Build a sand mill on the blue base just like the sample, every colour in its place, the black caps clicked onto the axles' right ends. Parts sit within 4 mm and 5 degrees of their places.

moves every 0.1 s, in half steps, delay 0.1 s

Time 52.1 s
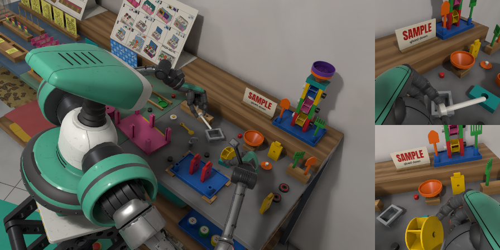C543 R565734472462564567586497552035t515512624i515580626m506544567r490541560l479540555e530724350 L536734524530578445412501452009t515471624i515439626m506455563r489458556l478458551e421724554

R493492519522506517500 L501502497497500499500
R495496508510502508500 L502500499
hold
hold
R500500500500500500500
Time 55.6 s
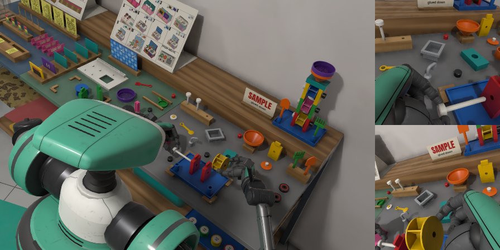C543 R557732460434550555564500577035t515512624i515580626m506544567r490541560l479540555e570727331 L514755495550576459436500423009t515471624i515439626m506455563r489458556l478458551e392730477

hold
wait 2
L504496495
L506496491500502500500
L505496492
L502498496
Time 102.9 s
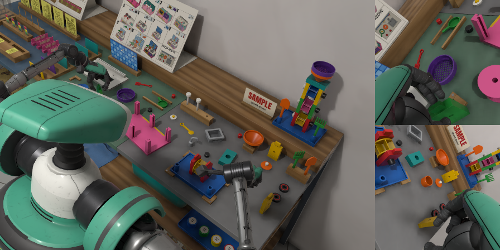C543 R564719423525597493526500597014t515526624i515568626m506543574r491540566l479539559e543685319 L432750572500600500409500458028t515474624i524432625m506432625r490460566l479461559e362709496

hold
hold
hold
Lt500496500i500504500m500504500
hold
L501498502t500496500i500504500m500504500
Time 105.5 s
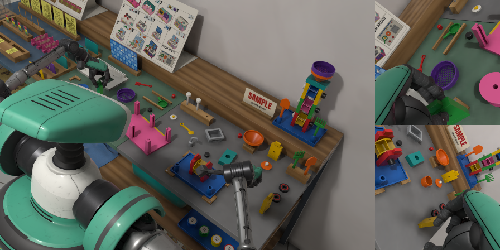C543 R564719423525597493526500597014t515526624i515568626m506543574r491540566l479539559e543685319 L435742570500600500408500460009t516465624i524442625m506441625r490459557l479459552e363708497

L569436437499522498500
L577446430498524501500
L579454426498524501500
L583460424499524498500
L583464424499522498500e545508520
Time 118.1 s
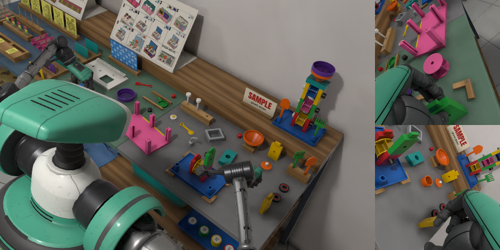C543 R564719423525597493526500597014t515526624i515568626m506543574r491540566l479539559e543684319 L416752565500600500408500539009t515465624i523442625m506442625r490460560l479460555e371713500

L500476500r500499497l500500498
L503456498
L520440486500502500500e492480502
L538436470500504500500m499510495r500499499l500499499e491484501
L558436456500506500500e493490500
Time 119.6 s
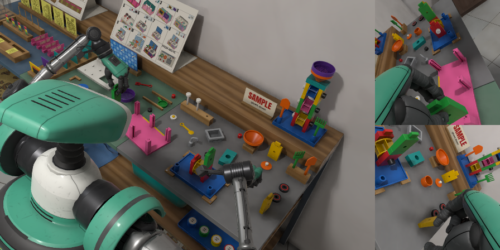C543 R564719423525597493526500597014t515526624i515568626m506543574r491540566l479539559e543685319 L458721534499600501413499549009t515465624i523442625m506442625r490458556l478458551e381713505

L588480433499506498500e559500513
L590482432500506500500
L591484431500506500500
L591486431500506500500
L590490432501506497500
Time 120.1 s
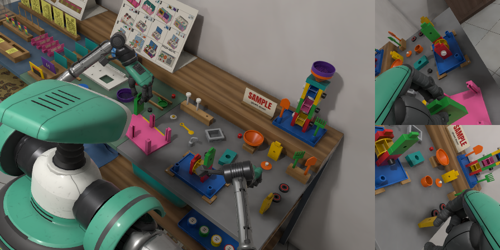C543 R564719423525597493526500597014t515526624i515568626m506543574r491540566l479539559e543685319 L481717516499600500416499554009t515465624i523442625m506442625r490458556l478458551e398713508

L590492432501506497500
L590496432499506498500
L590498432500506500500
L590504432502506499500
L590510432502506499500
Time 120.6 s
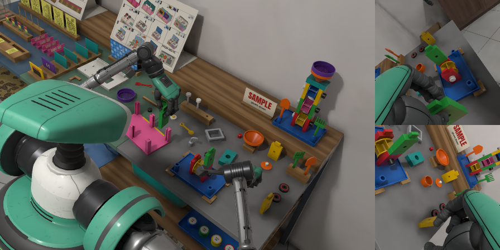C543 R564719423525597493526500597014t515526624i515568626m506543574r491540566l479539559e543685319 L504715499499600500419499558009t515465624i523442625m506442625r490458556l478458551e419713506

L588514433499506498500
L585524435499508498500t501480492r500499500e565494472
L580532440501508497500
L564536452502506499500
L545534466
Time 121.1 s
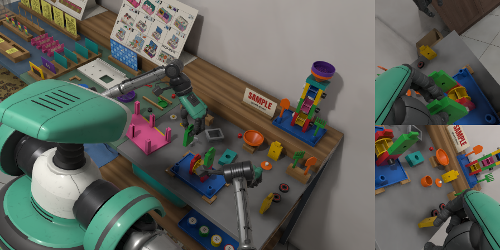C543 R564719423525597493526500597014t515526624i515568626m506543574r491540566l479539559e543685319 L527720482499600500423499563009t515465624i523442625m506442625r490457556l478458551e438711499

L520522483
hold
L500500500
hold
L500500500
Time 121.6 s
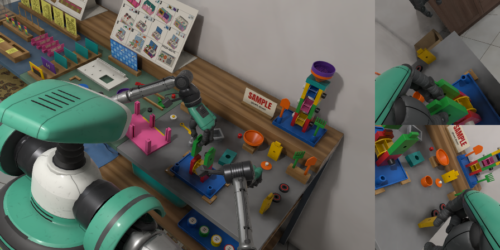C543 R564719423525597493526500597014t515526624i515568626m506543574r491540566l479539559e543685319 L533725477500600500423499564009t515465624i523442625m506442625r490457556l478458551e442712497

hold
L499504503499502498500
L500506504496502498500
L500508504495500496500
L501508502496500498500
L501510502
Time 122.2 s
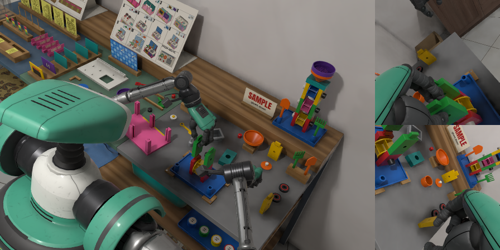C543 R564719423525597493526500597014t515526624i515568626m506543574r491540566l479539559e543685319 L533726478501600498424502565009t515465624i523442625m506442625r490457556l478458551e441713497

L501510502
L500512500
L500510500499500498500
L498510501
L498508501
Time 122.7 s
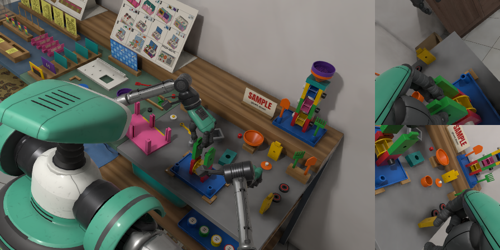C543 R564719423525597493526500597014t515526624i515568626m506543574r491540566l479539559e543685319 L533729478502600497424503565009t515465624i523442625m506442625r490457556l478458551e440715496

L499510498
L499510498
L500510500
L500510500
hold
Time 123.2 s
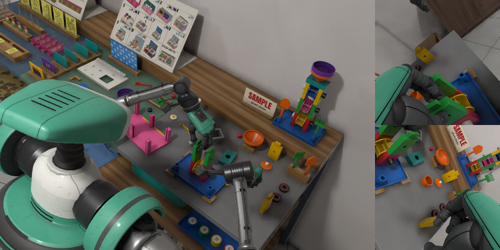C543 R564719423525597493526500597014t515526624i515568626m506543574r491540566l479539559e543685319 L533731478502600497424504565009t515465624i523442625m506442625r490457556l478458551e440717496

hold
hold
Lt500490497i500505498m500505498
Lt501500500i500501500m500501500
Lt500501500i500499500m500499500
Lt500501500i499498500m500498500
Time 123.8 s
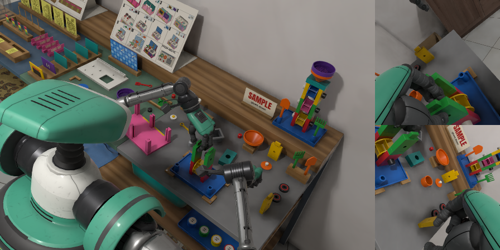C543 R564719423525597493526500597014t515526624i515568626m506543574r491540566l479539559e543685319 L533732478503600497424504565010t515467624i524441625m506441625r490457556l478458551e440717496

Lt500501500i500497500m500498500
Lt500502500i500497500m500497500
Lt500503500i500497500m500497500
Lt500502500m500497500r500501502l500501502
Li500498500r500503504l501502503
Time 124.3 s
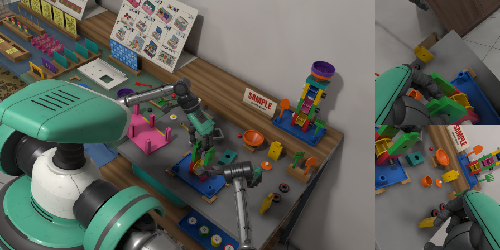C543 R564719423525597493526500597014t515526624i515568626m506543574r491540566l479539559e543685319 L533732478502600497424504565017t514470624i523437625m506438625r490457556l478458551e439717496

Lr500502506l501502506
Ll500500504
Lr500500502l500500503
Lt501501500r500500502
Lr500500502l501500502
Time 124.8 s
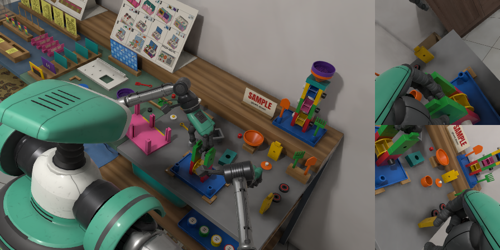C543 R564719423525597493526500597014t515526624i515568626m506543574r491540566l479539559e543685319 L533732478502600497424504565020t515471624i523435625m506436625r490460563l478460557e439717496

L500490500r500500502
L500474500r500500502l500500501
L500458500l500501501
L499452498r500500501
L499446498
L500444500
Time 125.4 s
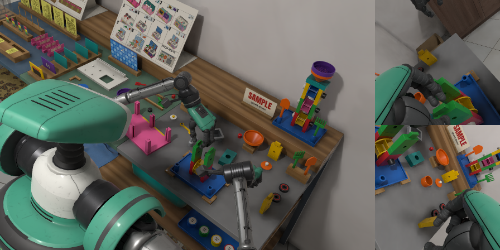C543 R564719423525597493526500597014t515526624i515568626m506543574r491540566l479539559e543685319 L533724478502600497424504565021t515471624i523435625m506436625r490460566l478461560e442712497

L500444500
L500450500
L499464498
L500482500
hold
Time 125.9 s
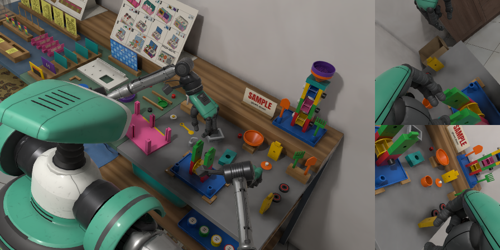C543 R564719422525597493526500597014t515526624i515568626m506543574r491540566l479539559e543685319 L533712478502600497424504565021t515471624i523435625m506436625r490460566l478461560e444706496

L500500500
hold
B501504500
B505514500
B511528500
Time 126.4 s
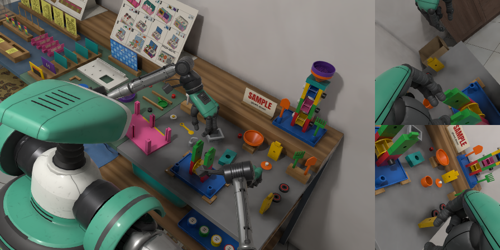C543 R564719423525597494526500597014t515526624i515568626m506543574r491540566l479539559e543685319 L533712478502600498424503565021t515471624i523435625m506436625r490460566l478461560e444706497

B516541499
B520550499
B521555499
B521554500
B519549500
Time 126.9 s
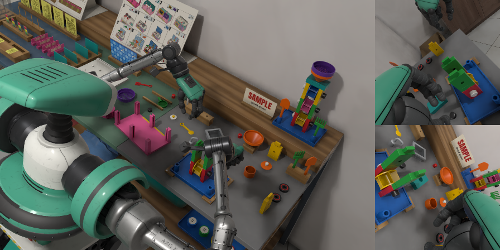C543 R552719445525597493526500597014t515526624i515568626m506543574r491540566l479539559e532685339 L521712501502600497424504565021t515471624i523435625m506436625r490460566l478461560e434706517

B515539500
B510526499
hold
hold
hold
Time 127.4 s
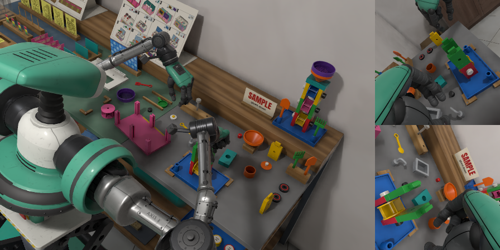C543 R544719459525596493526500597014t515526624i515568626m506543574r491540566l479539559e523685355 L513712514503600497424504565021t515471624i523435625m506436625r490460566l478461560e425706533

hold
hold
hold
hold
hold
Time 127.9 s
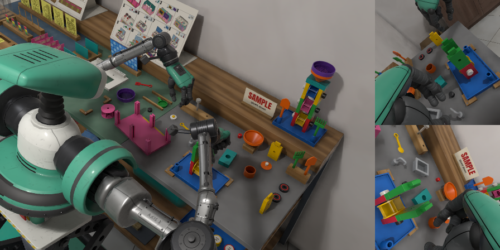C543 R544719459525597493526500597014t515526624i515568626m506543574r491540566l479539559e523685354 L514712514502600497424504565021t515471624i523435625m506436625r490460566l478461560e425706532

hold
Lt499505502i500493502m500504497
Lt499518503i498479503m499516484
Lt500531500i497468500m499520467
Lt501533497i494469496m499512461
